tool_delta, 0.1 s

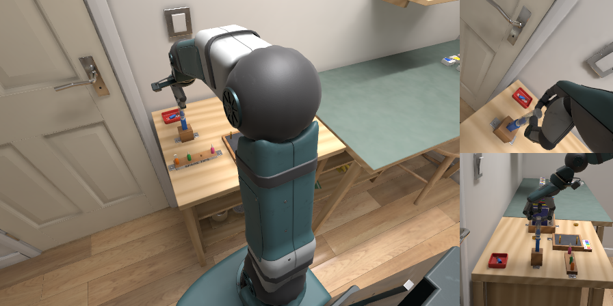R -162 450 608, 0 100 0, -43 0 90, 6, tips 18 32 106, 18 61 108, 7 45 63. Camera 1424, 0 75 66, 100 0 0

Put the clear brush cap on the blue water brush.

R500500502500500500494t500504498i501494497m500500500
